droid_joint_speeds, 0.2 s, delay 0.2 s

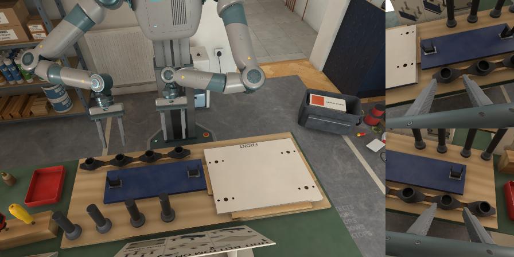R joints 26 59 -56 132 24 -75 -116, 510 -298 951, 54 3 -84, 5 -100 0, 68. L joints 51 13 -89 118 18 -103 -89, 508 -41 951, 56 -3 -83, -6 -100 0, 68. Torso joints 875. Base. Camera 1227 -32 1749, -68 7 -73, 13 99 -3

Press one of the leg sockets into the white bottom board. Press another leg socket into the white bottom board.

[0.03, -0.17, -0.07, -0.32, -0.05, 0.17, -0.12, 0.47, -0.02, 0.08, -0.03, -0.25, -0.05, 0.32, -0.07, 0.47, 0.000, 0.000, 0.000, 0.00]
